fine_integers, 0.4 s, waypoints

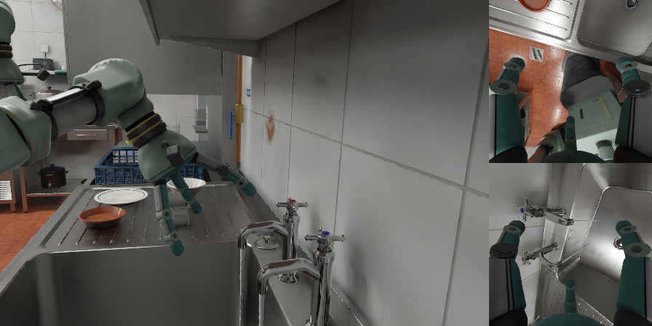R 416 -636 1126, 35 -45 -82, -36 74 -56, 142, tips 0 -82 147, 71 41 147, -71 41 147. L 381 -44 1231, 0 0 -100, 0 -100 0, 142, tips 0 82 147, 71 -41 147, -71 -41 147. Camera -29 -1002 1335, 81 54 -21, 56 -83 2
41578,-63592,112573,-6779,27045,-7966,14210,0,-8186,14666,7073,4082,14673,-7070,4080,14674,38099,-4405,123091,31411,32,-45,14210,0,8202,14656,7110,-4105,14652,-7109,-4103,14653

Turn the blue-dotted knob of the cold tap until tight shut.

48500,-74948,113661,-9963,22865,-11951,14210,0,-8180,14669,7068,4079,14675,-7068,4079,14675,38089,-4427,123088,31404,33,-30,14210,0,8202,14656,7110,-4105,14652,-7109,-4103,14653
